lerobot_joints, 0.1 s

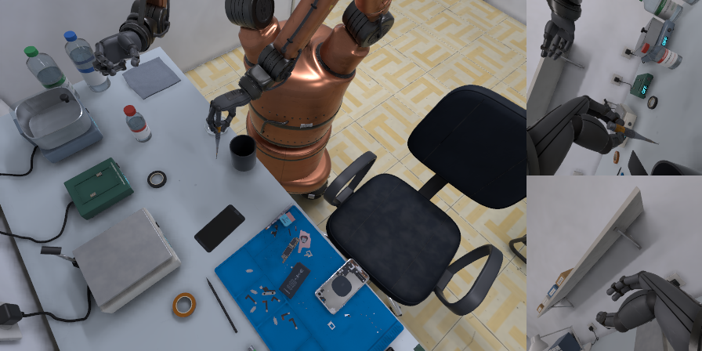R joints 31 -1 -4 132 136 62 -79, 464 -349 384, 79 60 15, 59 -80 12, 29, tips 13 18 105, 20 60 105, 5 60 105, -9 34 55. L joints -49 39 -8 122 4 -30 -31, 418 -198 160, 44 -20 -87, -44 80 -41, 5, tips 7 -30 102, 18 -47 105, 5 -49 106, -8 -26 62. Torso joints 40. Camera 874 -42 793, -47 -3 -88, -13 99 3
{"right_j1.pos": 31.0, "right_j2.pos": -1.4, "right_j3.pos": -4.0, "right_j4.pos": 132.1, "right_j5.pos": 136.2, "right_j6.pos": 62.3, "right_j7.pos": -78.6, "right_grip.pos": 37, "right_thumb_x.pos": 12.8, "right_thumb_y.pos": 18.1, "right_thumb_z.pos": 104.6, "right_index_x.pos": 20.2, "right_index_y.pos": 59.9, "right_index_z.pos": 105.3, "right_middle_x.pos": 5.0, "right_middle_y.pos": 60.5, "right_middle_z.pos": 105.5, "right_ring_x.pos": -8.5, "right_ring_y.pos": 33.7, "right_ring_z.pos": 55.1, "left_j1.pos": -48.9, "left_j2.pos": 39.0, "left_j3.pos": -8.0, "left_j4.pos": 122.0, "left_j5.pos": 3.5, "left_j6.pos": -30.2, "left_j7.pos": -30.6, "left_grip.pos": 7, "left_thumb_x.pos": 7.2, "left_thumb_y.pos": -29.7, "left_thumb_z.pos": 102.4, "left_index_x.pos": 18.4, "left_index_y.pos": -46.6, "left_index_z.pos": 105.0, "left_middle_x.pos": 4.8, "left_middle_y.pos": -48.7, "left_middle_z.pos": 105.9, "left_ring_x.pos": -7.8, "left_ring_y.pos": -26.0, "left_ring_z.pos": 61.8, "t1.pos": 40.3}

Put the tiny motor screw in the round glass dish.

{"right_j1.pos": 31.0, "right_j2.pos": -1.4, "right_j3.pos": -4.0, "right_j4.pos": 132.1, "right_j5.pos": 136.2, "right_j6.pos": 62.2, "right_j7.pos": -78.6, "right_grip.pos": 37, "right_thumb_x.pos": 13.0, "right_thumb_y.pos": 18.2, "right_thumb_z.pos": 104.6, "right_index_x.pos": 20.2, "right_index_y.pos": 59.7, "right_index_z.pos": 105.3, "right_middle_x.pos": 5.0, "right_middle_y.pos": 60.7, "right_middle_z.pos": 105.5, "right_ring_x.pos": -8.5, "right_ring_y.pos": 33.8, "right_ring_z.pos": 54.8, "left_j1.pos": -50.1, "left_j2.pos": 37.9, "left_j3.pos": -5.4, "left_j4.pos": 124.1, "left_j5.pos": 0.7, "left_j6.pos": -28.8, "left_j7.pos": -31.1, "left_grip.pos": 0, "left_thumb_x.pos": 9.5, "left_thumb_y.pos": -35.4, "left_thumb_z.pos": 100.9, "left_index_x.pos": 17.8, "left_index_y.pos": -42.2, "left_index_z.pos": 103.5, "left_middle_x.pos": 4.8, "left_middle_y.pos": -45.8, "left_middle_z.pos": 104.7, "left_ring_x.pos": -8.0, "left_ring_y.pos": -25.7, "left_ring_z.pos": 61.7, "t1.pos": 40.4}
